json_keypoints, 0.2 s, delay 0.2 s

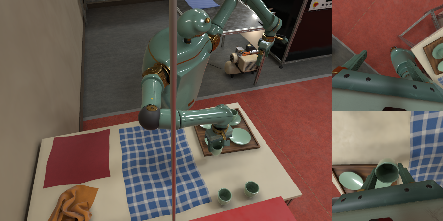R 474 -257 902, 1 0 -100, -49 -87 0, 56. L 390 373 1030, 0 0 -100, 0 -100 0, 110. Base. Camera 734 -900 1774, -47 55 -69, 77 64 -2
{"right": {"points": [473.0, -256.7, 1021.8, 492.9, -223.6, 902.0, 455.8, -290.1, 901.7]}, "left": {"points": [389.8, 372.7, 1150.5, 390.3, 307.6, 1030.6, 390.4, 437.6, 1030.4]}, "base": [0.0, 0.0, 0.000]}

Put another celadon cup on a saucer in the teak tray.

{"right": {"points": [428.5, -201.2, 1020.9, 446.7, -173.0, 901.1, 411.9, -229.1, 900.8]}, "left": {"points": [389.7, 372.9, 1150.5, 390.3, 307.8, 1030.6, 390.4, 437.8, 1030.4]}, "base": [0.3, 0.0, 0.000]}
